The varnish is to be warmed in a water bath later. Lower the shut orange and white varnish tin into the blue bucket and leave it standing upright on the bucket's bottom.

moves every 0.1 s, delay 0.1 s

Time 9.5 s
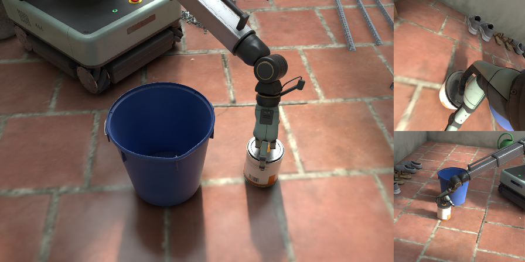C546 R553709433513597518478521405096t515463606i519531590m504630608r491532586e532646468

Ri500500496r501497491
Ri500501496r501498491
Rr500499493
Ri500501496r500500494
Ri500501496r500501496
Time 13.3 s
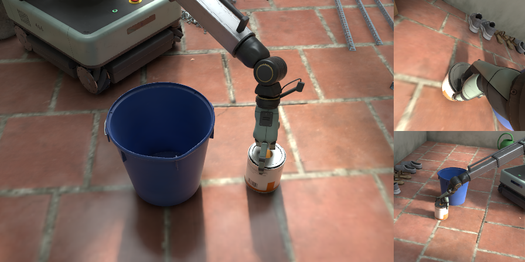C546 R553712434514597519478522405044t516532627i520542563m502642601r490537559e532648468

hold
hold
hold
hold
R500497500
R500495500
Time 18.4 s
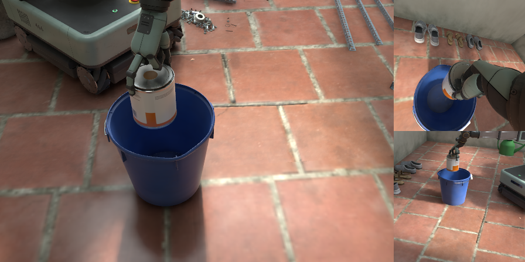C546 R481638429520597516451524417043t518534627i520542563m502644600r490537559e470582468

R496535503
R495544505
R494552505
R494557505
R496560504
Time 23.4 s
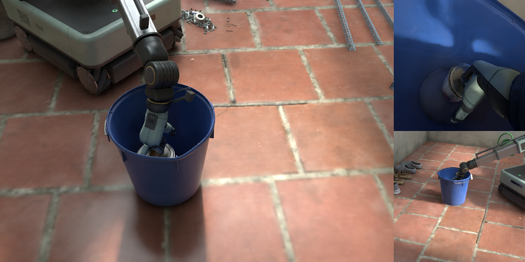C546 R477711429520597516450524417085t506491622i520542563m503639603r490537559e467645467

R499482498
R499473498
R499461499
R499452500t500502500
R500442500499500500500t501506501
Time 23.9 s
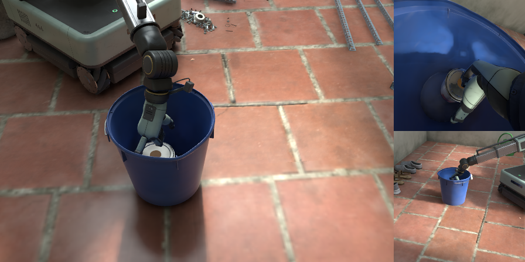C546 R477700429520597516451524417084t506491622i520542563m503638604r490537559e467638467

R500437500497500499500t501508502
R500437502492500496500
R499442502486500494500t501505501
R499449503481500492500
R499453503479500491500t501503500
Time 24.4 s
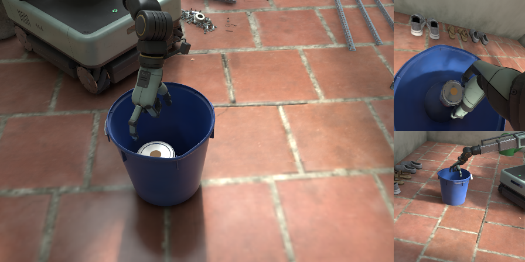C546 R477674429525597505451517414075t507499624i520542563m503638604r490537559e465617472

R499456504478500490500
R499457504479500490500
R499458503482500492500
R499460502486500494500
R500467501491500496500
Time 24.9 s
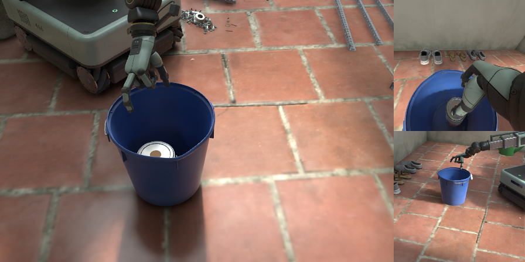C546 R477654429537590477452497412073t508502624i520542563m503638604r490537559e458607488

R500476500
R500487500498500499500
hold
hold
hold
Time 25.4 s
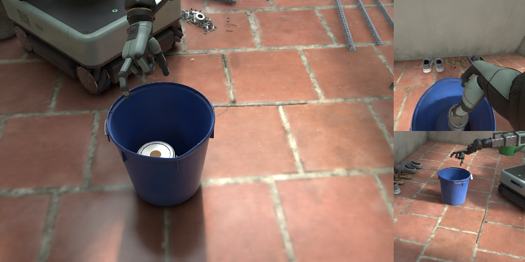C546 R477646429540587471452493412073t508502624i520542563m503638604r490537559e456602492

Rt507493501i500496513m500486511r500498516
Rt507490501i500503542m501469520r499519552
Rt506488499i501530559m501473518r498567561
R500500500t502489497i500565546m500487508r498573543
Rt501488495i500565518r499554511
Rt500487494m500506497r500528492
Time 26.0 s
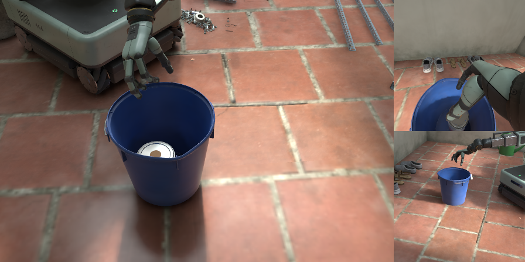C546 R477646429540587471452493412084t515489623i520567623m504610623r488589624e456602492

Rt499489494i500522492m500508495r500517492
Rt500490494i500517491m500510493r500516491
Rt498490493i500515491m500509492r500513491
Rt499490492i500515490m500511491r500512490
Rt501491492i500511492m500509493r500507494
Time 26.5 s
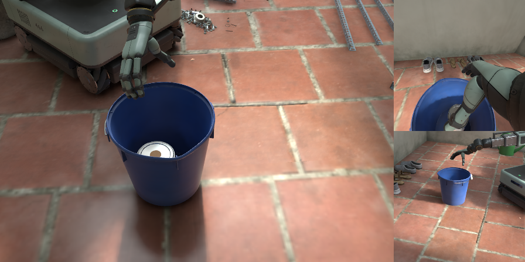C546 R477646429540587471452493412096t515472614i521619615m504622615r488623612e456602492

Ri500507494r500505496
Rt501498497m500502498
Rr500501499
hold
hold
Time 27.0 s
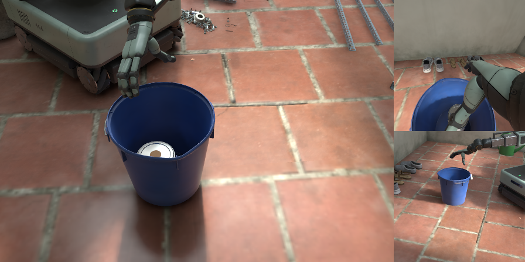C546 R477646429540587471452493412096t515464606i521630607m504630608r488631605e456602492

hold
hold
hold
hold
hold
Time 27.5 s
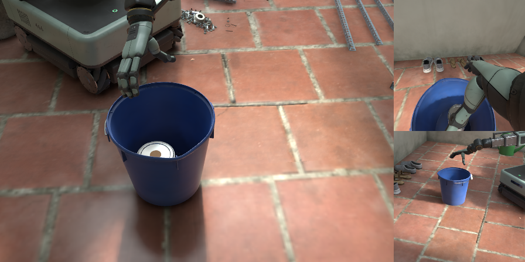C546 R477646429540587471452493412096t515464606i521630607m504630608r488631605e456602492

done
